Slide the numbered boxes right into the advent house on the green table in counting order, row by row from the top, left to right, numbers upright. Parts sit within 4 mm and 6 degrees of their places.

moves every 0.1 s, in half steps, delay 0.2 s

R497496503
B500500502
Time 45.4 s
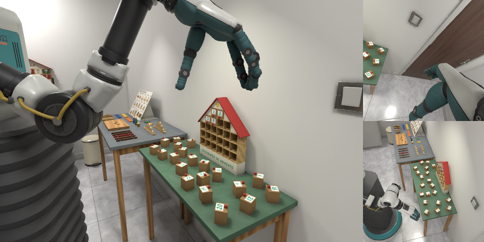C515 R513508339500600500600500505096t515488623i521606624m504606625r487607622l472604602e444522347

B500501508
B500502516
B500504525
B500505534
B500506541
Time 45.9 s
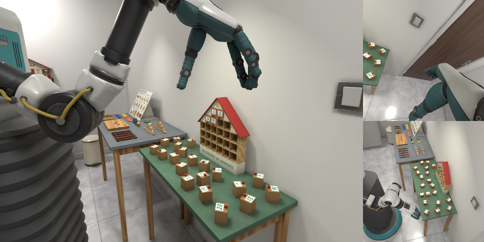C515 R514508342500600501600500507096t515488623i521606624m504606625r487607622l472604602e445522350

B500507548
B501508555
B501509562
B500510568
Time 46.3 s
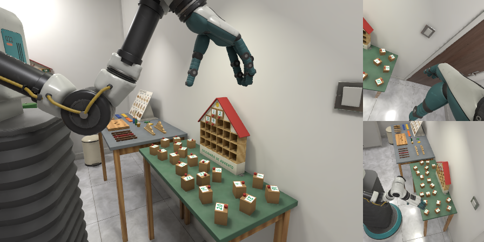C515 R519508365499600500598500521096t515488623i521606624m504606625r487607622l472604602e450522365

B500510573
B500511576
B500511580
B499512583
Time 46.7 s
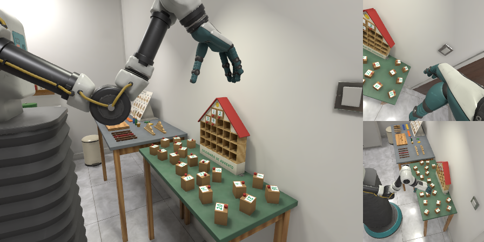C515 R520508399499600500592501540096t515488623i521606624m504606625r487607622l472604602e453522387

B500512587
B500513587
B500513588
B500513586
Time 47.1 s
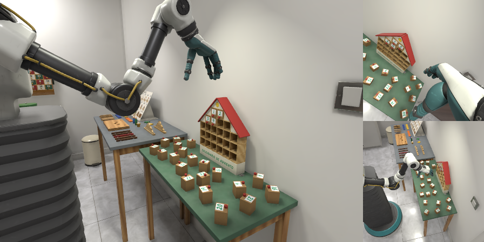C515 R513508440499600500580500560096t515488623i521606624m504606625r487607622l472604602e450522412

B500512586
B500511582
B500511579
B500511575
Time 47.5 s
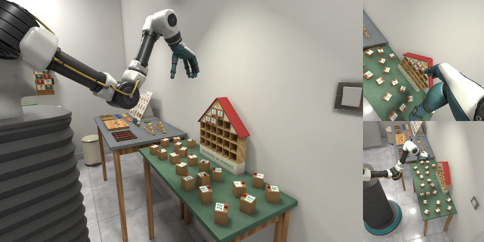C515 R498508476499600500564501576096t515488623i521606624m504606625r487607622l472604602e444522431

B500511572
B500510567
B500508560
B500507554
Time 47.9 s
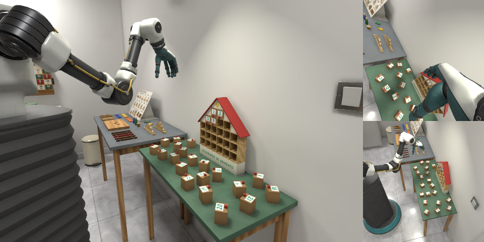C515 R476508506499600500546501589096t515488623i521606624m504606625r487607622l472604602e433522451

B500507547
B500506539
B500504531
B500503523
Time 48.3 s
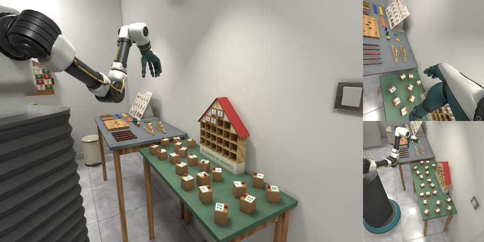C515 R456508525499600500531501595096t515488623i521606624m504606625r487607622l472604602e423522464

B500502514
hold
hold
hold
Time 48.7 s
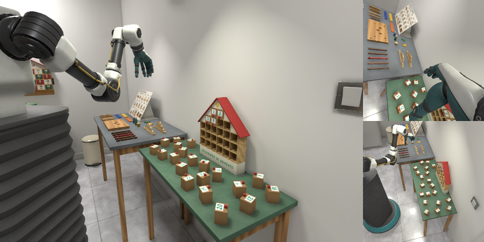C515 R445508532500600500525501597096t515488623i521606624m504606625r487607622l472604602e417522469

R496500498 B500500500
R496510500e500512500
R496524500e502528501
R496540500e504544502
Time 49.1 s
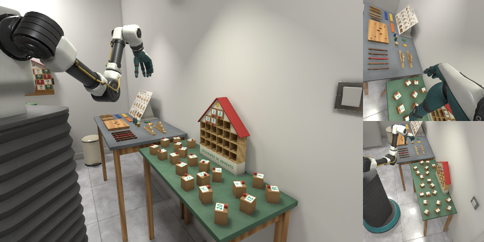C515 R445508532499600500524500597096t515488623i521606624m504606625r487607622l472604602e417522469

R497554501e503556499
R499564502498500499500e502560496
R499562502e502558496
R497550501497500501500e504550502
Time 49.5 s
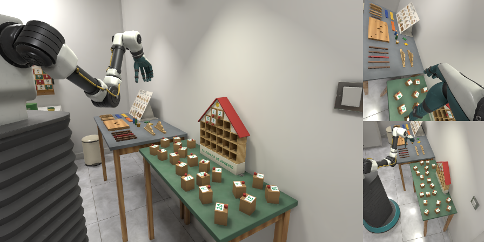C515 R445518533499600500524501597096t515488623i521606624m504606625r487607622l472604602e417533468

R497548501e504548505
R497558501497500501500e504554502
R498562504497500501500e503556499
R498556504497500501500e504552502
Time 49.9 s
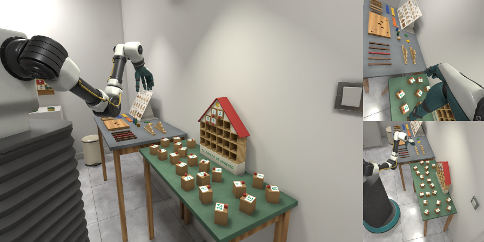C515 R445530533499600498524502597096t515488623i521606624m504606625r487607622l472604602e417543469

R498556504497500501500e504552502
R499558502497500501500e504554502
R499560502496500500500e504554502
R499560502e503554504
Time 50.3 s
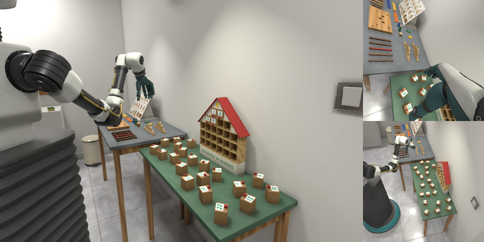C515 R446540534498600496524504597096t515488623i521606624m504606625r487607622l472604602e417551469

R498556504496500500500e502554505
R497546501e504550509
R497526501e505532507
hold
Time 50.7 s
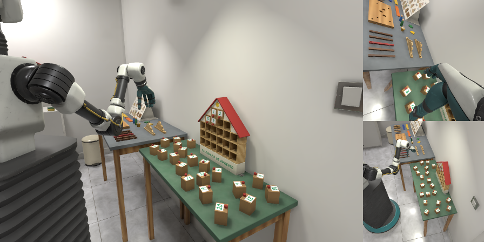C515 R446553534498600493524507597096t515488623i521606624m504606625r487607622l472604602e417562469

hold
hold
hold
hold
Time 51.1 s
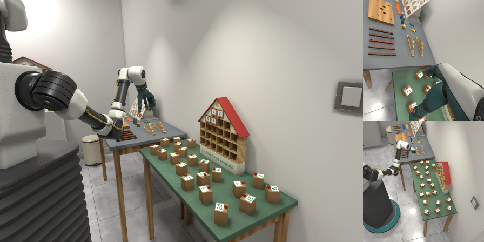C515 R446556535498600493524507597096t515488623i521606624m504606625r487607622l472604602e417566471

E498500
E486498
E461494
E429488
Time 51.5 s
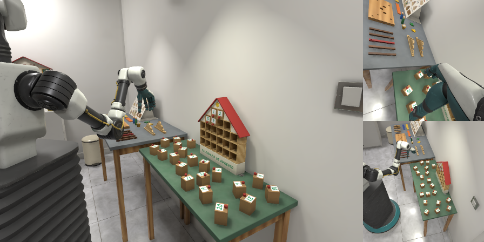C515 R446556535498600493524508597096t515488623i521606624m504606625r487607622l472604602e417566470

E397483
E369478
E349475
E340473
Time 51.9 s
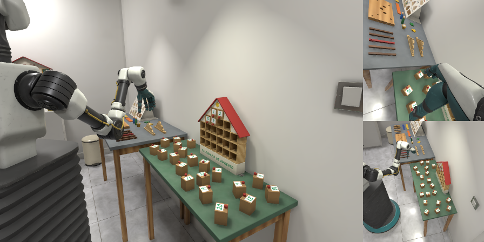C515 R446556535498600493524508597096t515488623i521606624m504606625r487607622l472604602e417566470

E340474
E351476
E371479
E398483
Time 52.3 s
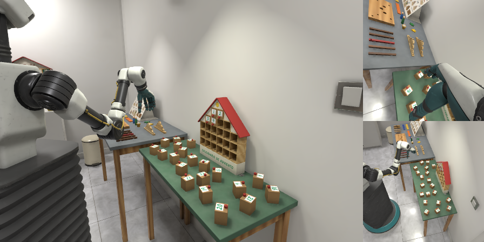C515 R446557535498600493524508597096t515488623i521606624m504606625r487607622l472604602e417566470

E433489
hold
hold
hold
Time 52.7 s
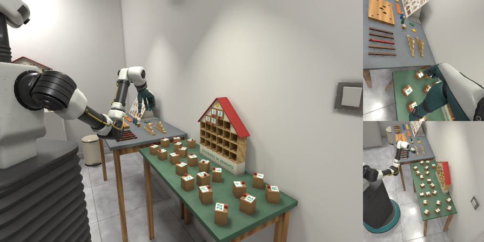C515 R446557535498600493524508597096t515488623i521606624m504606625r487607622l472604602e417566470

hold
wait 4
Ri501500500r500489501l500498501
Ri502500500m501500500r500458494l502476507
Rm502500500r502436467l506446496
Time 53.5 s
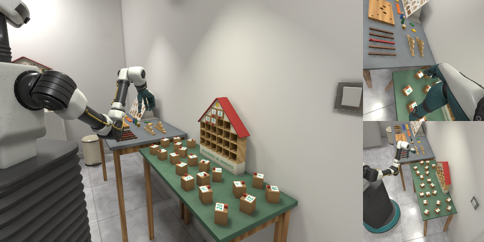C515 R446557535498600493524508597096t515488623i521606624m504606625r487607622l472604602e417566470

Ri502500500m502500500r503448447l507438468
Rr502476456l504462454
Rl502488462
Rl500500484
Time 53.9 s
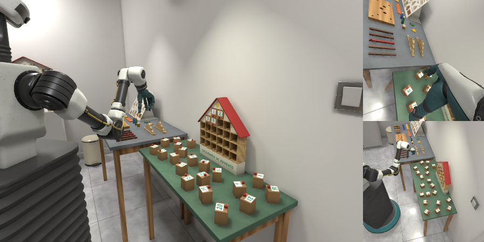C515 R446557535498600493524508597096t515488623i523605624m506606625r489543592l477551598e417566470

Rt500501500i500499500m500499500r500501495l501500494
R508508493502506501500t500512501i500485501m500488500
R522524484503514502500
R542548474506526505500t500514501i500487500m500488500
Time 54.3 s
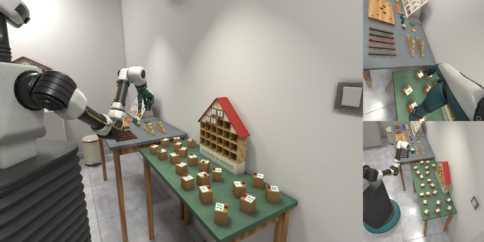C515 R446557535498600493524508597096t515488623i524605624m506606625r490540569l478538561e417566470

R558562466510534507500t500512500i500489500m500488500
R569574462511540508500t500513500i500488500m500488500
R572578457511542508500t500511500i500495500m500488500
R572580454512542507500t500505500i500495500m500495500
